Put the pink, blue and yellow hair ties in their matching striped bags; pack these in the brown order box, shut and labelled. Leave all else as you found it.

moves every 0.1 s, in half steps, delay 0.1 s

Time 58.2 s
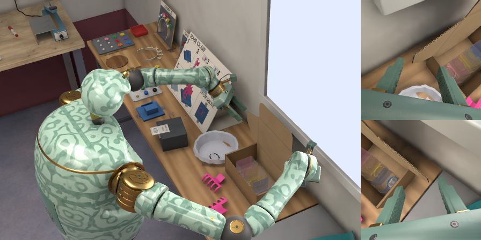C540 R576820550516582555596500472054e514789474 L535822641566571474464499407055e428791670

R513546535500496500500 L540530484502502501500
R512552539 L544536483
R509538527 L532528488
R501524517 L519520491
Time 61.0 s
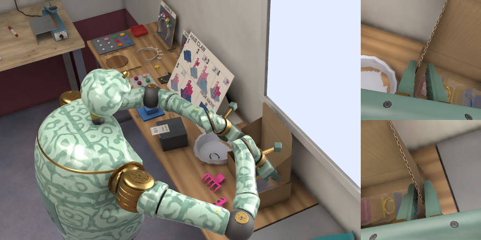C540 R557832566554582518532500405012e517794486 L536830617561570536550501413013e448796645

R494498507500492500500 L502498492500506500496
R498498501500494500497 L501500498500506500500
L500498500500502500497
R500500500500500500497
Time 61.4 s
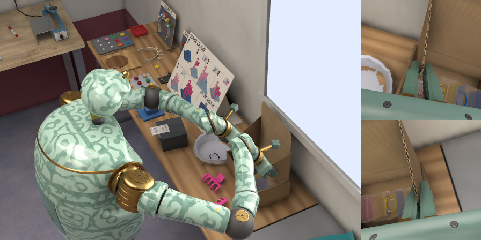C540 R556832567554582520535500406002e517794485 L536830615563571533547500412003e448796645

R498500499 L499500498500500500497
R496502499504500495500 L497502497504502495500
R492508500507498490506 L493506494505502489500
R487514496510498480500 L488512492508504479500
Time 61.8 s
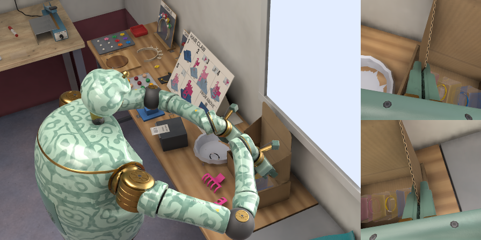C540 R556832567556580520535500406001e516795484 L536831615564568535547500412002e447797646

R485520496513496475500 L486518492511506474500
R483524493515496469500 L484522489515506469506e482528514
R483526495516496467500 L484526489517504468500
R485528494516494467500e478526469 L486526492517506468500
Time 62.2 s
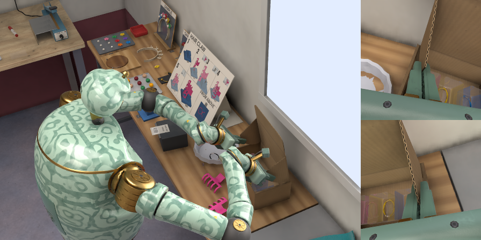C540 R554836565571565527536501407001e512801478 L533834614577551539546499411002e443804648

R487526496514494471500 L487524494517506469500
R489522495511492474500 L490520497515508475500
R493520496510492478500 L492518498512508479500
R494512498506494487500 L494512498508506488500
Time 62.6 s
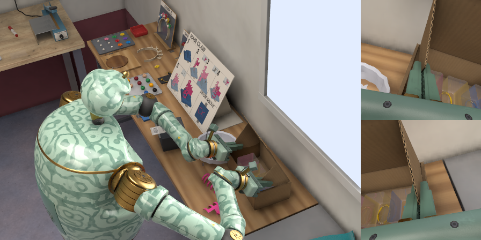C540 R552841564582546535539500408002e508806473 L531839614587530540542499409002e440809649

hold
R495502503
hold
R495502503501494502524
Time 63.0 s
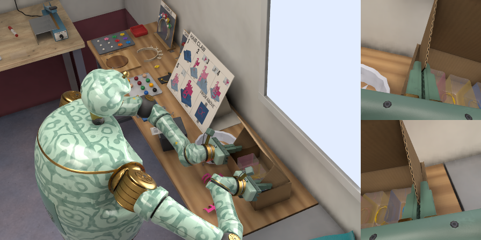C540 R552841564584542536539500408002e508807473 L530840614588526540541499409002e439810649

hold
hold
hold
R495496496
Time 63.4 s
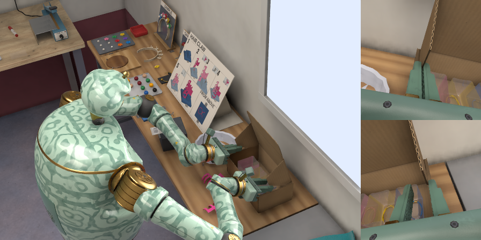C540 R552842564582543538541501409026e507806472 L530840614588526539541499409001e439810649

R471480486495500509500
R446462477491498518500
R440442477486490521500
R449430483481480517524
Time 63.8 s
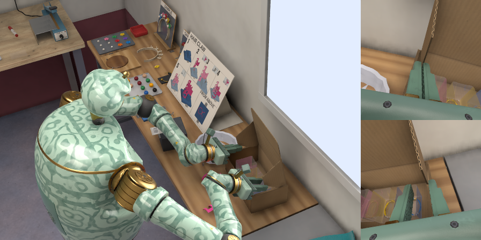C540 R543835560576553537544500410026e507802468 L530840614588526539541499409001e439810649

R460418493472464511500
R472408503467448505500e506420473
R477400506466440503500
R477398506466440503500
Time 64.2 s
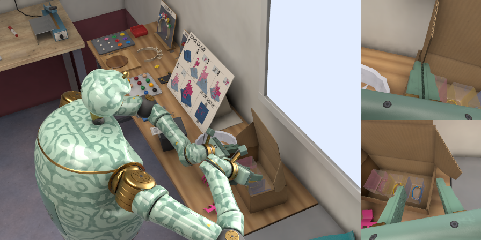C540 R537817560560565546570485430050e508787463 L530840614588526539541500409001e440810649

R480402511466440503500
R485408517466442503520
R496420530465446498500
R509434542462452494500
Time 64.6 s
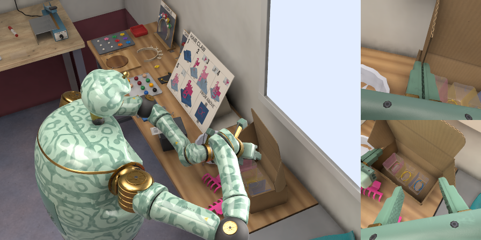C540 R534799564539578549591474469070e512777468 L530840614588526539541500409001e440810649

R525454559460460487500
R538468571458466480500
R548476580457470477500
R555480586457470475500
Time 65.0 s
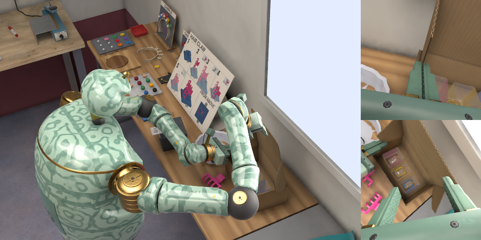C540 R541791577537587533591459504070e520769492 L530840614588526539541500409001e440810649

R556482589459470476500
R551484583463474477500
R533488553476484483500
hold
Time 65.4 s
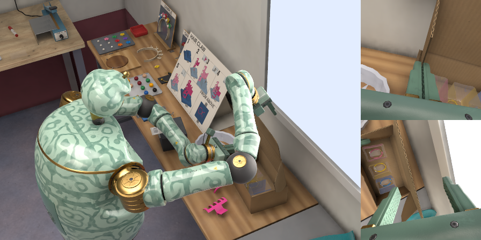C540 R551788594544588518582453532070e520764516 L530840614588526539541499409001e439810649

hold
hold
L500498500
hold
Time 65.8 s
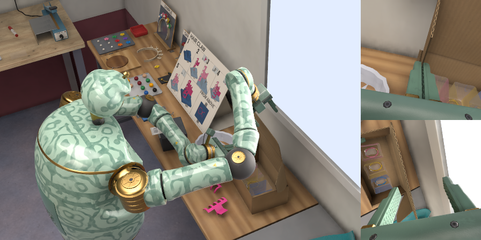C540 R552788593545587518581451532070e520764516 L530840614588526539541499409001e440810649

hold
hold
R489492459503504503500 L498498499500500500521
R479486421507508506500 L494498498502502501529
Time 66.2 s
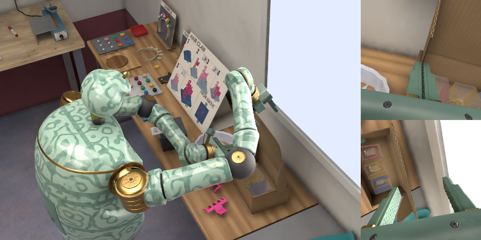C540 R551788591545588518582452531070e521764513 L530840614588527539541499409015e440810649

R472482399509510507500 L473486492501506504500e490488522
R472486401510512507496 L451474490499514510500e480480540
R473500405516518511500 L446468499500520516500e474464557
R476514408520526516496 L456464510498526520510e471446565
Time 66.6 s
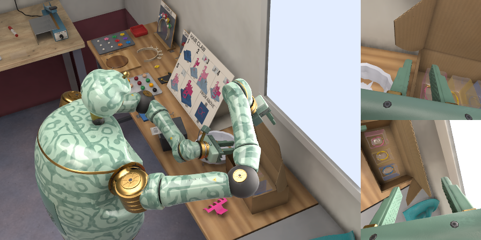C540 R545785571543588522586453519066e520763492 L523836613589532531532502405030e436806656

R483530406528534520500 L475462524499534527500e466414576
R486544409531538523496 L488458536499542533500e459388578
R492556417533540524500 L493454546498546535500e451374571
R499562429535542524496 L495452546496546536500
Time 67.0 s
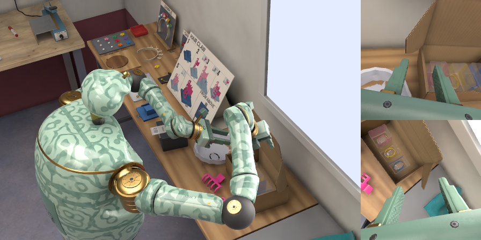C540 R543794553536588531593466487058e513771469 L519828619586551507504506400040e428785672

R509566446535542524500 L505458543497544534500
R517572463535542524496 L516466538498540531515
R526578480535540524500 L536480533497532526500
R535578495531534521505 L549490524497524518500
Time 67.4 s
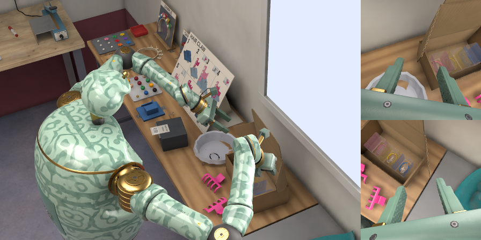C540 R546809544533584542588489453050e504777455 L522822627571568484476502403055e424765674

R540566513521524514500 L536494512497514510500
R541548524511512505500 L512498503
R525524522504504501500
R507508510
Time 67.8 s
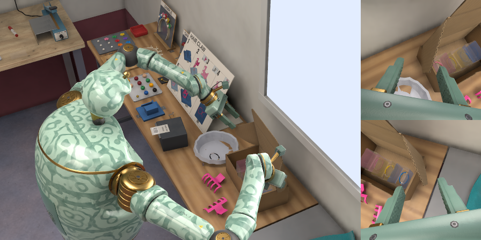C540 R554820548532582547582501443055e505781457 L527821629567571479470500405055e427764672

hold
hold
R499516504503504488500 L499518489505494489500
R498534508508508477500 L501538475508486477500
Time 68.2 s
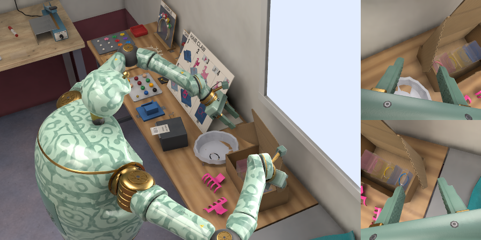C540 R554821548535581548582499442055e505782457 L527822629569569481472502404055e427764672

R497546510510508472500 L502548465508484471500
R500546515510508474500 L509542467506484471500
R507540521507504483500 L518534480503488480500
R515530521 L528526489
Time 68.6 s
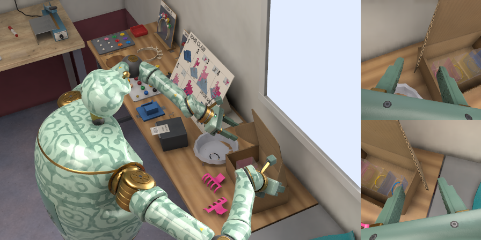C540 R554831551550570550578489438055e503786456 L529832622582557491483510402055e429780671

R518522516 L528518495
R513518512500500500496 L521512498500500500496
R510508503500504500500 L510506507500498500500
R509500496502508501496 L503500511498494499496
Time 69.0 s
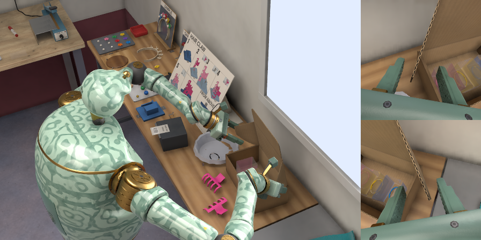C540 R557835554551570550577489437051e505789459 L534835622582556492484510402051e433783668

R501498498504516501500 L499498504496484499496
R491500504506526502496 L498500491496476499496
R484500512506534502500e514510523 L497502482495470496496
R483502516508538502496 L497500481495466496496
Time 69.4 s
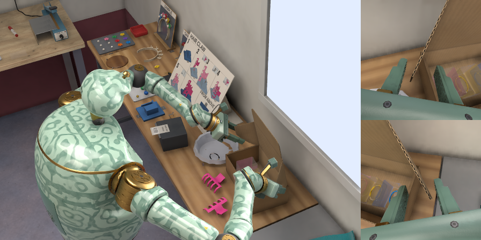C540 R556835554558569543566492425043e506790461 L534835621583556503499507400043e434787666

R482500518508540502500 L497500481493462496496
R482502518508540502496 L498500479493462496496e533526457
R484500520508542502500 L500500477493462496496
R486500521507540504496 L502498478495462496496
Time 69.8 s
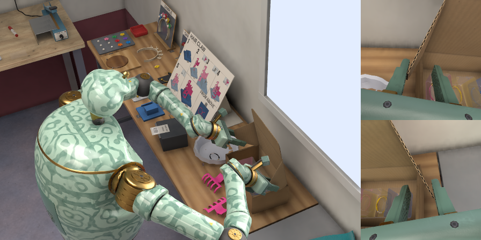C540 R553835558568568529541498409035e511795471 L534835617581554523526501403035e440793657

R487500523507534504500 L504500478494470498496
R490500520506522502496 L504500478496480499496
R492500514 L502500486500494500496
R496500507498498499496 L500498492502502501496
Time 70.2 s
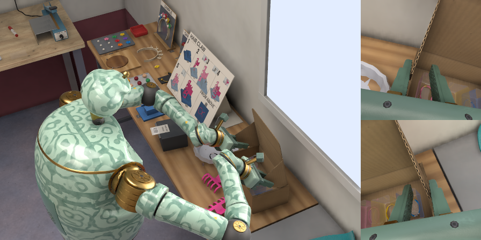C540 R551835562571568520525502403027e513799479 L534835613577555533540498409027e445797650

R498498501 L500498500502504501496
R498498499500496500496 L498498499500504500496
L498498499500502500496
R500500500501500498496 L498500499501500498496
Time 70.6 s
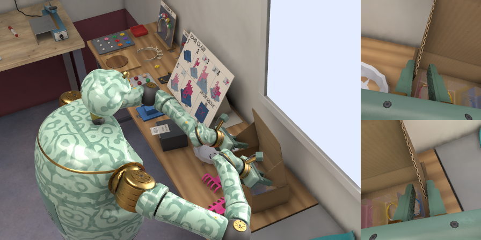C540 R551835563570568521528501404020e513799479 L534835613578555532538499408020e445796650

R498504499502500494500 L498502499502500494496
R494508498503500488496 L496506499503500488496
R493512496505498481500 L492512498507502481496e493516502
R491516493509498476497 L490516497511504476496
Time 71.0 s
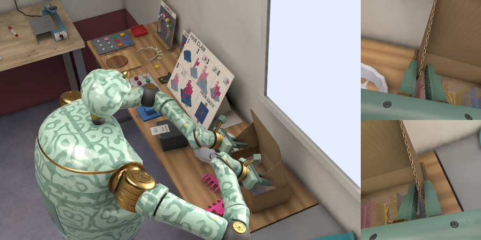C540 R550837562575562523528501404012e512801478 L534837613582547533538499408012e444799651

R491518493510496474500 L490516499511504474497
R493520496508496473497 L492516500510504474500
R495518495507494475500 L492516500511506476497
R495514495503494480497 L493512502510508480500
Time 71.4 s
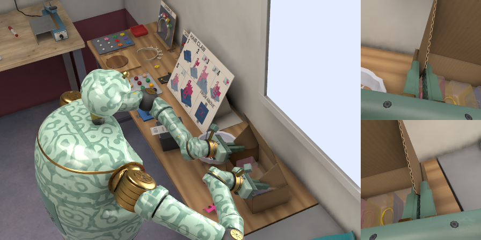C540 R549841561585545528531501405002e509806474 L532840613590529533535499406002e441805651

R497506497503496488500 L496506499
L499502498503502497500
R498500501500498500505 L499500498500500500497
hold
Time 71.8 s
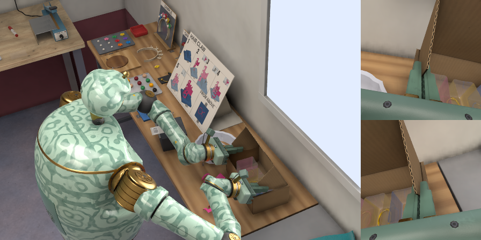C540 R549842560587540530533500405001e508807474 L531841613592524532533500406001e440806651

hold
L501498498502502501505
hold
hold
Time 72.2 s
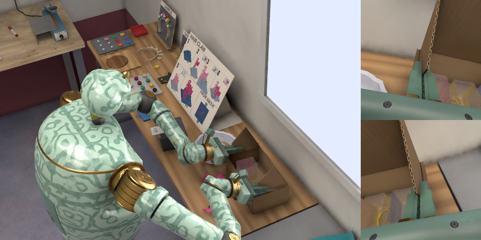C540 R549842560587540530533500405001e508807473 L531841613592524532533500406001e440806651

R499498502500498500525
hold
hold
hold
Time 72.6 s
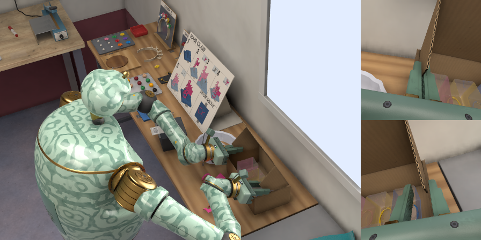C540 R549842561586540530533500406026e508807473 L532841613592524532533500405001e440806651

R487490494497500510500e505486497
R464474488492500523500e508472492
R447458481487498532500
R446446477482494534500
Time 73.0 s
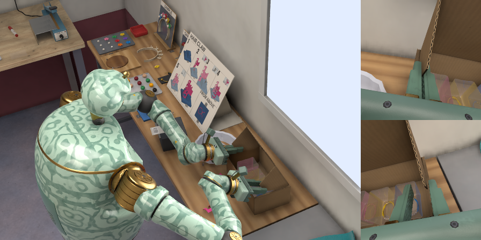C540 R543837559580553529534500406026e509802472 L532841613592524532532500405001e440806651

R459434476473480528506
R477418479464460517500
R489404478460448509500
R496398478459442507500
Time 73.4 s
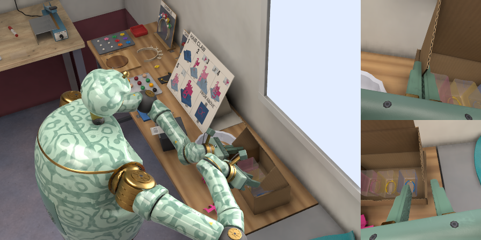C540 R537821554565570531555485418032e510789466 L532841613592524532533500405001e440806651

R496394476459440507500
R496396476458442509500
R497398482456440508500
R500406494459440507500
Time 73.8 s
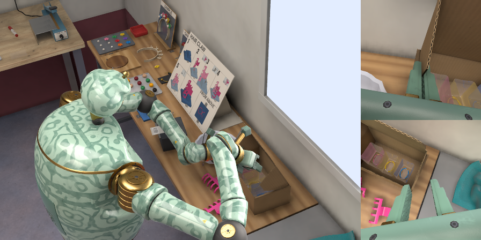C540 R536800549546583531584470456032e510777464 L532841613592524532533500405001e440806651

R508420517462444502523
R518434547465452492500
R527452574466458486500
R532464594469460483500
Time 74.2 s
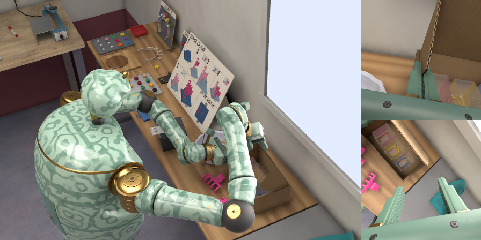C540 R540786558539589524592461498055e517769480 L532841613592524532533500405001e440806651

R536476602475464487515
R541488605480472490500
R544498604483480493500
R547504607485484494500
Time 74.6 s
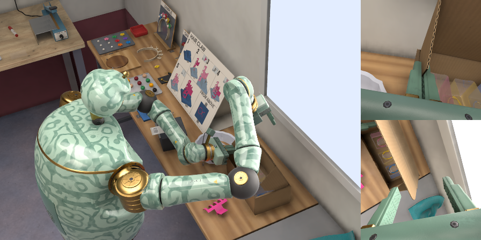C540 R548783579539590517587457524070e521765505 L532841613592524532533500405001e440806651

R535506583489488495500
R517504542495494496500
hold
hold
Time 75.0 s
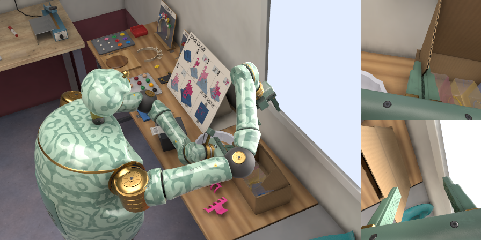C540 R553784590540591514585458532070e520766518 L532841613592524532533500405001e440806651

R500500500
hold
R500514500
R500538500
